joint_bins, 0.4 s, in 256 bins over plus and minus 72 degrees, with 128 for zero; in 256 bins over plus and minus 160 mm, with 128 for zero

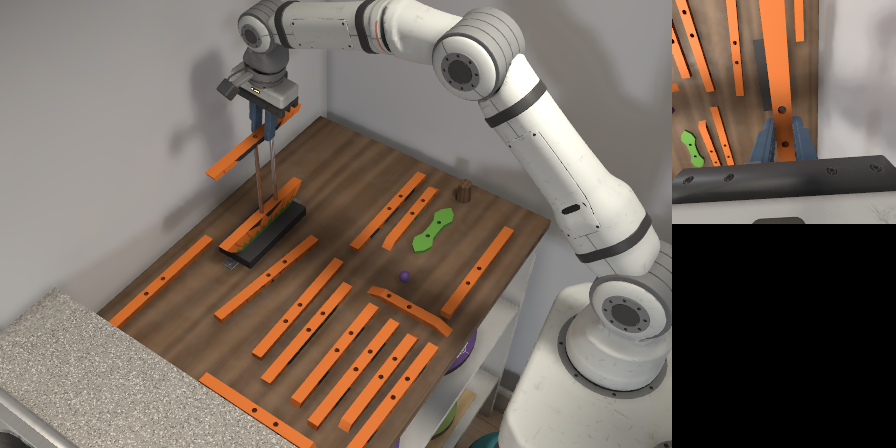R joints 7 42 68 0 64 90, 738 -81 252, 11 -1 -99, 99 -11 11, 19. Torso joints 506. Base. Camera 106 820 1168, 32 -60 -73, -88 -48 0

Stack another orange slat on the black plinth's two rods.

128 132 123 129 134 127 21 128 128 128 128
